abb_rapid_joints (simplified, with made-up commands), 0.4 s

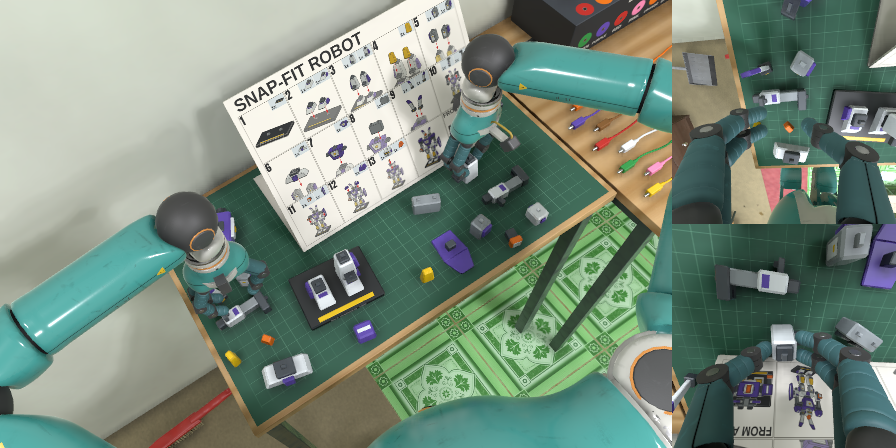R joints 115 75 -82 95 -79 84 115, 552 -257 52, -1 3 -100, -34 94 4, 24, tips 0 -21 145, 12 20 146, -12 20 147. L joints 126 77 -83 119 -75 87 -16, 449 190 95, 0 3 -100, 9 -100 -3, 37, tips 0 28 145, 12 -27 147, -12 -26 147. Torso joints 353. Base. Camera 64 62 898, 48 -6 -88, -34 -93 -12
T_ROB_R: MoveAbsJ [115.1,75.3,-81.6,95.1,-78.6,84.2,115.1], v10, fine, tool0;
T_ROB_R: g_MoveTo 24.0;
T_ROB_R: Set_thumb [0.0,-21.1,145.3];
T_ROB_R: Set_index [11.5,20.3,146.3];
T_ROB_R: Set_middle [-11.5,19.6,146.7];
T_ROB_L: MoveAbsJ [125.7,76.6,-83.0,119.0,-75.1,87.4,-15.6], v10, fine, tool0;
T_ROB_L: g_MoveTo 37.3;
T_ROB_L: Set_thumb [0.0,27.9,145.3];
T_ROB_L: Set_index [11.5,-26.8,146.6];
T_ROB_L: Set_middle [-11.5,-26.2,146.6];
Set_torso [352.5];
Set_base [0.0,0.0,0.0];

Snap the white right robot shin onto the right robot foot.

T_ROB_R: MoveAbsJ [116.6,75.5,-82.2,95.1,-77.8,84.8,115.2], v20, fine, tool0;
T_ROB_R: g_MoveTo 8.1;
T_ROB_R: Set_thumb [0.0,-15.5,143.3];
T_ROB_R: Set_index [11.5,18.2,145.9];
T_ROB_R: Set_middle [-11.5,14.8,145.6];
T_ROB_L: MoveAbsJ [125.8,76.7,-83.0,119.0,-75.0,87.4,-15.6], v10, fine, tool0;
T_ROB_L: g_MoveTo 37.2;
T_ROB_L: Set_thumb [0.0,27.5,145.3];
T_ROB_L: Set_index [11.5,-26.9,146.5];
T_ROB_L: Set_middle [-11.5,-26.0,146.7];
